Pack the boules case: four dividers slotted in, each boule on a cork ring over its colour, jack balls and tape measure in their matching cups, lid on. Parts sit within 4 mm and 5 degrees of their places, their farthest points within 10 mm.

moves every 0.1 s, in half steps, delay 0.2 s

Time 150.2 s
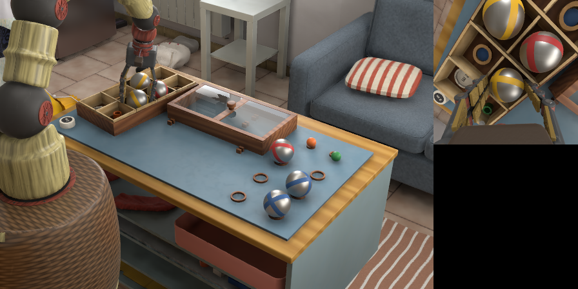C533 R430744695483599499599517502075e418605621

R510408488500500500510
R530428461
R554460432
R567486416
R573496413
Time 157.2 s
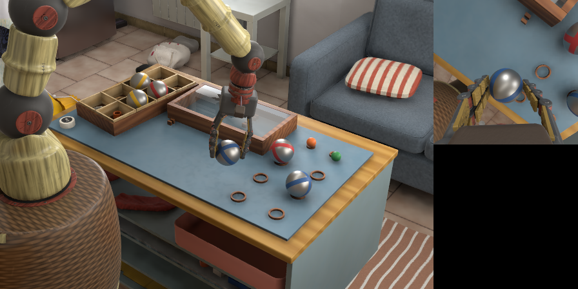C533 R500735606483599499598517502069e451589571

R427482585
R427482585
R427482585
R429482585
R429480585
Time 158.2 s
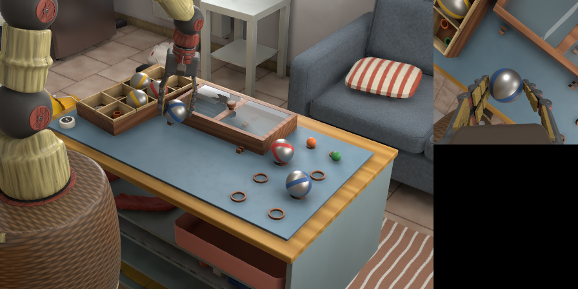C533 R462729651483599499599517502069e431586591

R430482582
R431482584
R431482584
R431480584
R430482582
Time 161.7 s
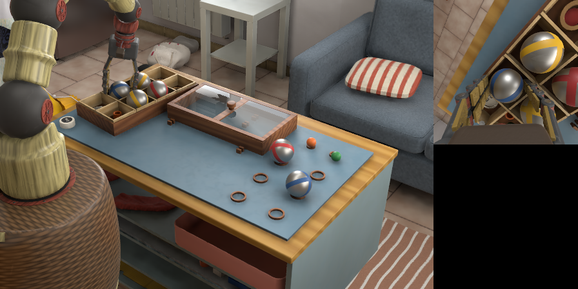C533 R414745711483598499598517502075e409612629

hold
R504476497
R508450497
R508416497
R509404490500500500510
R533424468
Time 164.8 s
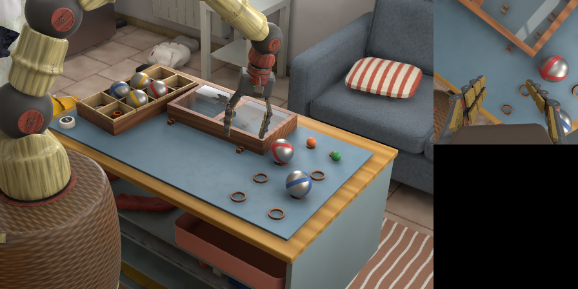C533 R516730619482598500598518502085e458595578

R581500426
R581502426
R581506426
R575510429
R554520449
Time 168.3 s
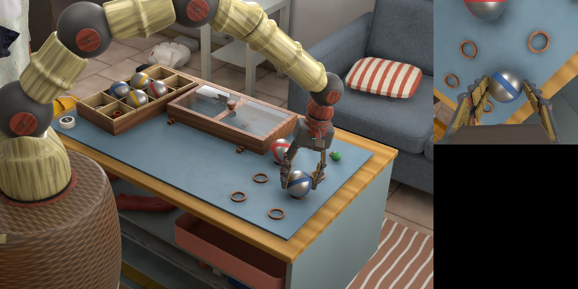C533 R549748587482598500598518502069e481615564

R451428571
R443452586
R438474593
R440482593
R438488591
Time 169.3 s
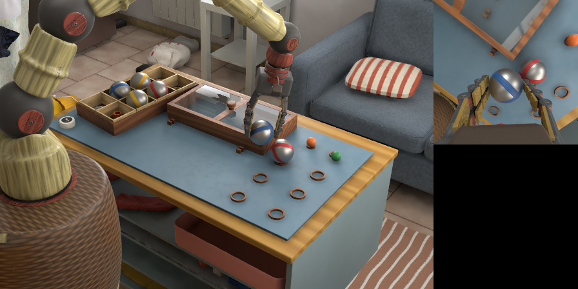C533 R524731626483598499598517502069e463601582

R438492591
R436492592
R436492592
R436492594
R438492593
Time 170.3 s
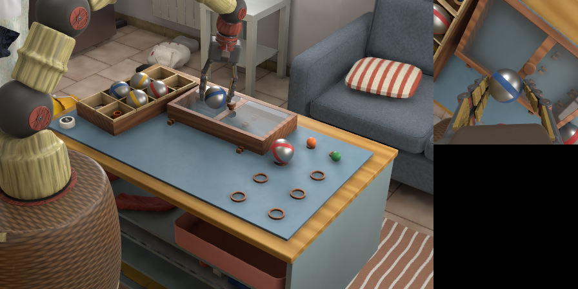C533 R492731677483598499598517502069e447606608

R440492589
R440492589
R440492589
R440492591
R442494589
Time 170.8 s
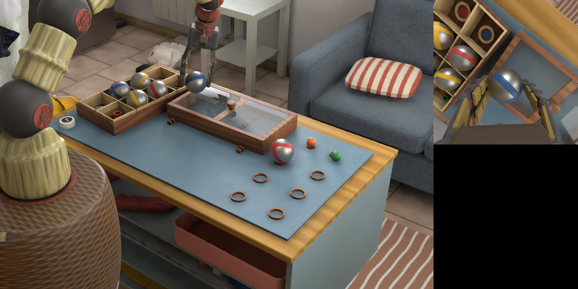C533 R478731700483598498598517502069e440615621

R443496584
R456504564
R472512539
R490508514
hold
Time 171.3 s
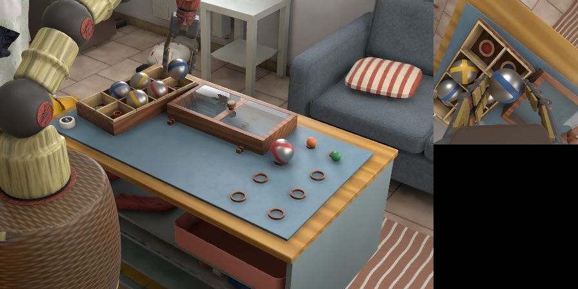C533 R461732726483599498599517502069e433629634

hold
hold
hold
hold
hold
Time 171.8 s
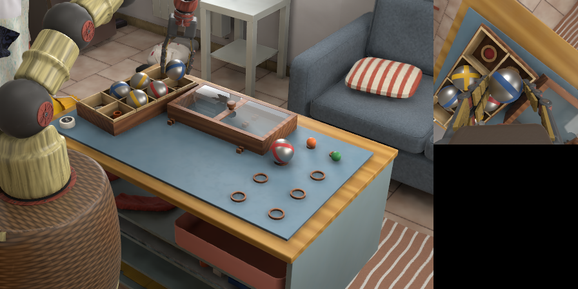C533 R460734728483598499598517502069e432631636

R501490494
hold
hold
hold
hold
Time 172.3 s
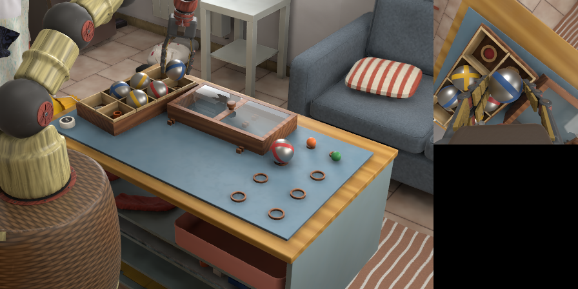C533 R460734728483598499598517502069e432631635

R501510496
R501526494
R499538494
R499536496
R499526496
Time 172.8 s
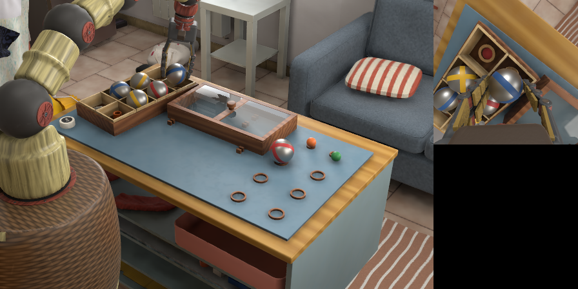C533 R460739728483598499598517502069e433633636

R499518494500500500510
R499504494500500500506
hold
hold
hold
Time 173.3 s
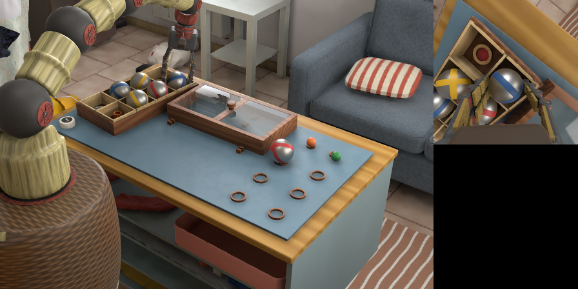C533 R460745728482598499598518502069e433638637

hold
hold
hold
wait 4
R503476495
R507452495
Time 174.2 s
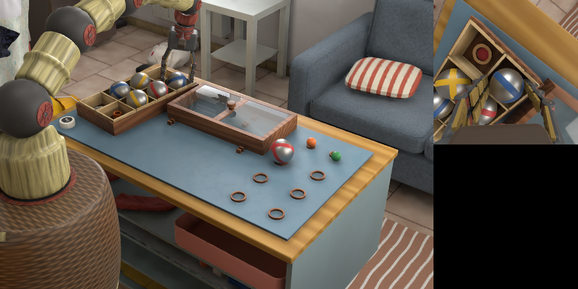C533 R460745728483598499598517502075e433638637

R507420495
R506408487500500500510
R528426463
R552460435
R569488416
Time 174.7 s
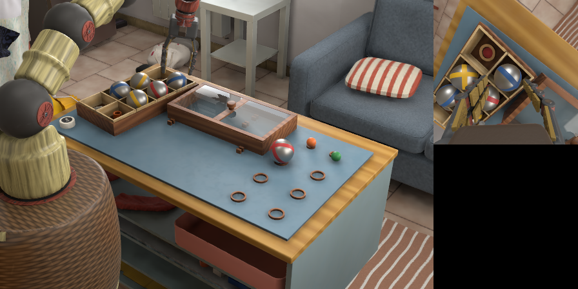C533 R461731727483598499598517502075e433630635

R571496413
R569502414
R567502414
R569502414
R569500414
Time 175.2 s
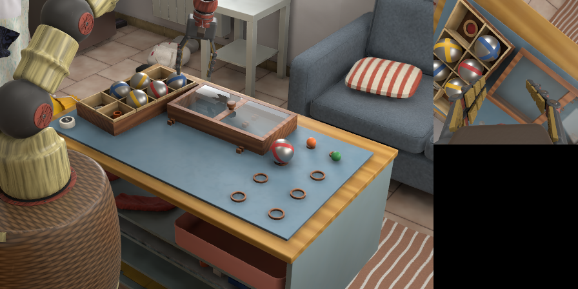C533 R478727707482598499598518502085e441617623

R569502414
R569502414
R569502414
R571500413
R571502413
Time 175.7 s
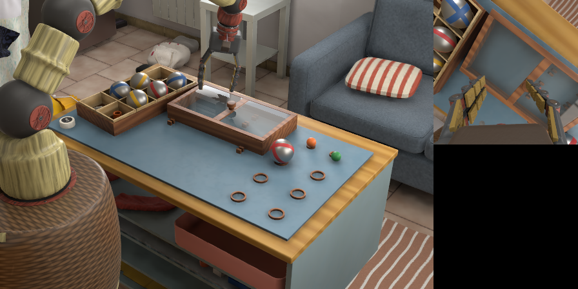C533 R496729684482598499598518502085e450611612

R569504414
R567502416
R567500416
R567502414
R567502414
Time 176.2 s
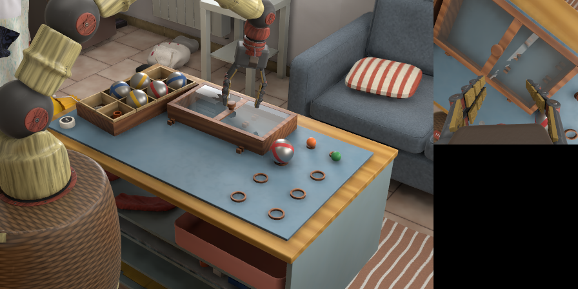C533 R515730662482598500598518502085e459609600

R567502416
R568502418
R566506418
R560512421
R543522442
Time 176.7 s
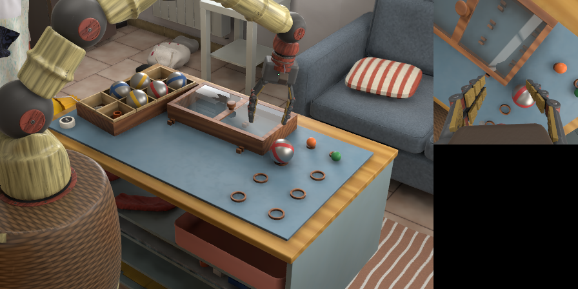C533 R531731641482598500598518502085e469611589

R525526466
R508518487
hold
R496496501
hold
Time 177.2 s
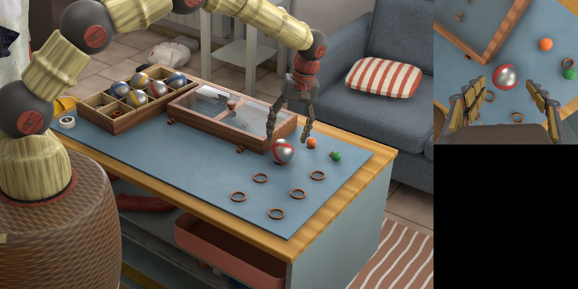C533 R544737626482598499598518502085e476616584

hold
hold
R496496501
R494496503
R494496503
hold
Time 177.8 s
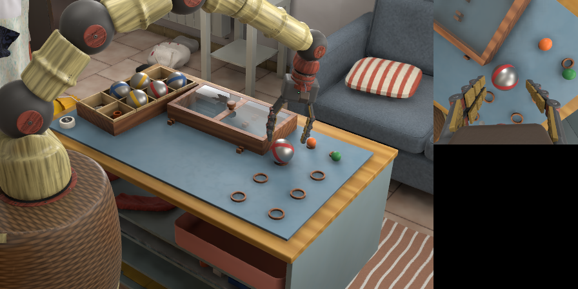C533 R544737626482598499598518502085e476616584

hold
R496510499
R492524499
R488536500
R488538500502500500500
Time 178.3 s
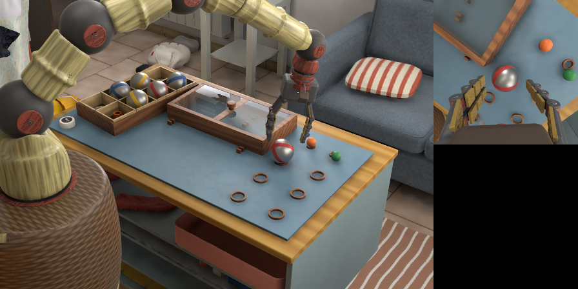C533 R544738627482598499598518502085e476616584

R489532498
R493520497500500500474
R496508499
R496504501
hold
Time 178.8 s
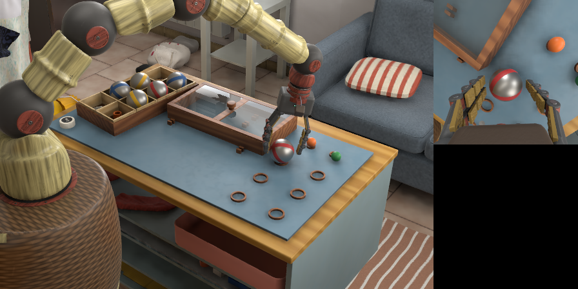C533 R542748627482598500598518502085e477620585

hold
hold
hold
hold
hold
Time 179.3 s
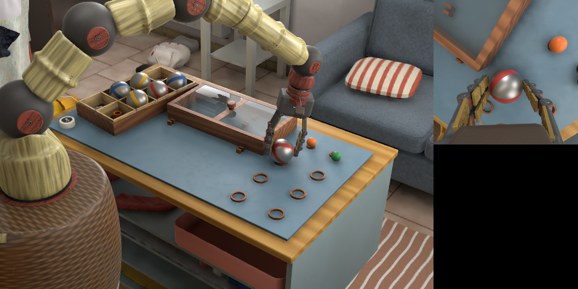C533 R541749627482598499598518502070e477621585

R498474498
R494450501500504500500
R483422517500514498500
R465406536499524496500
R447416559497528496500
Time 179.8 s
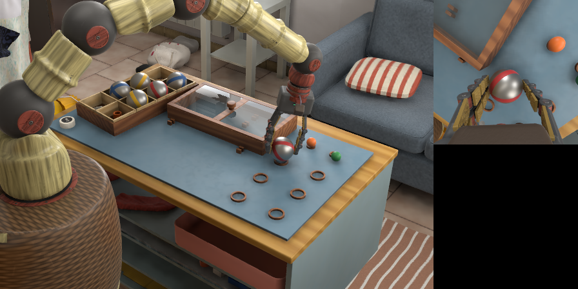C533 R541745627482598500598518501069e476618585

R435438575498530498500
R428464583498530498500
R428474583500532498500
R426480583502532498500
R424482583502530500500
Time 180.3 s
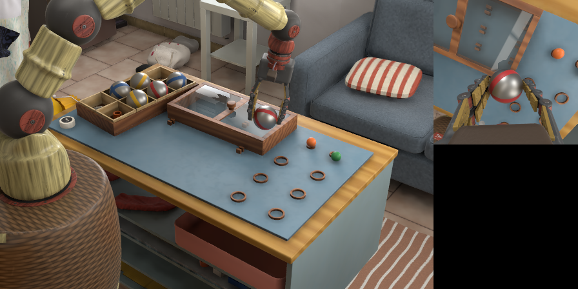C533 R528729643485599502596515476069e464605590

R423484584500530500500
R424486583500530500500
R425488585502530498500
R425488585502530498500
R424488583502532500500
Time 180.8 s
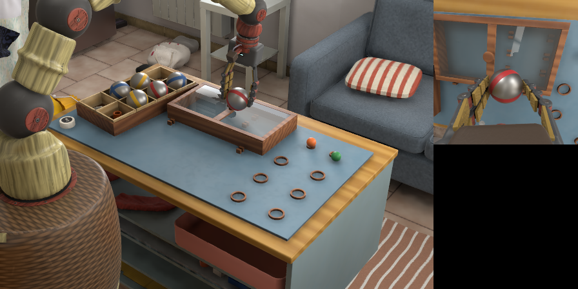C533 R508726666488599505585513449069e452602599

R426488583502532500500
R426488583502530500500
R427490585502530500500
R426490583504530501500
R426488583504530501500
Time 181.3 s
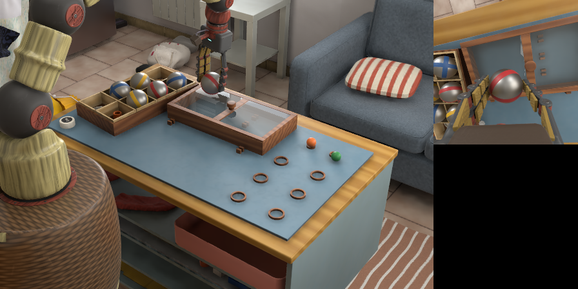C533 R489725689492599508567512427069e441602609

R428486581502532502500
R428486583502532502500
R428490583504530501500
R426490581504530501500
R426492581504530501500
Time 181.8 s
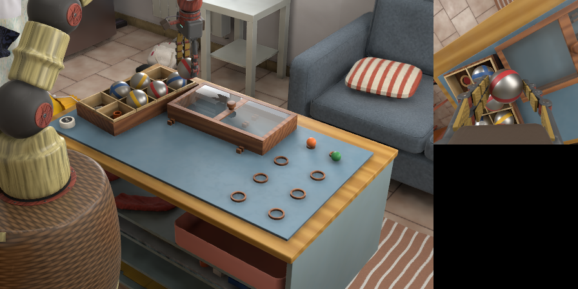C533 R469724713494599511543512411069e431606620

R428496581504530501500
R432510578504530501500
R437524571506530501500
R457536548506524501500
R480536524504518501500
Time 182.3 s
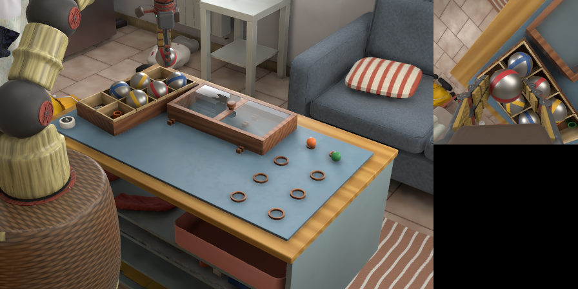C533 R450726736498599514516514402069e421616632

R494520503
hold
R501488496502500500500
hold
R499496496
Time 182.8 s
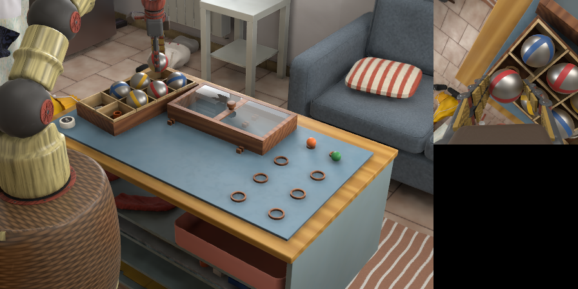C533 R443734743499599517503517401069e418624637

R501510496
R505524495
R505536495
R501536496
R499526494
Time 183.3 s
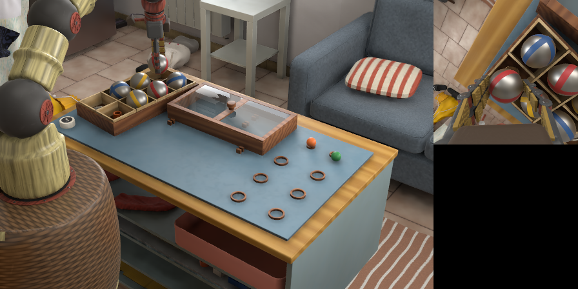C533 R444736743500599517502517401069e418626637

R499516496500500500510
R499504496500500500506
hold
hold
hold
